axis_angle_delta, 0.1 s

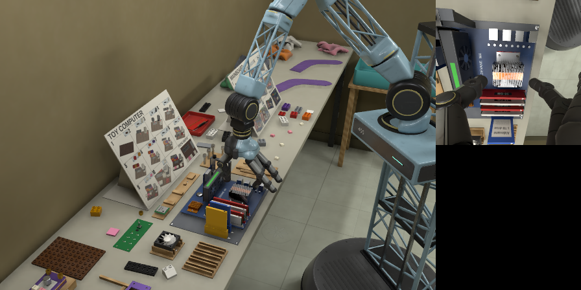R 593 -103 85, -3 1 -100, -76 65 3, 80, tips 0 -53 176, 30 124 157, 0 51 178, -30 123 159. Camera 1098 1171 1015, -27 -82 -50, -95 30 1

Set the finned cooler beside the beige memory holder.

position: 0.0 0.0 -0.5; rotation: 0.51 -0.75 -0.41 0.2; gripper: 8.1; thumb: 0.0 0.0 0.0; index: 0.0 0.0 0.0; middle: 0.0 0.0 0.0; ring: 0.0 0.3 -0.3
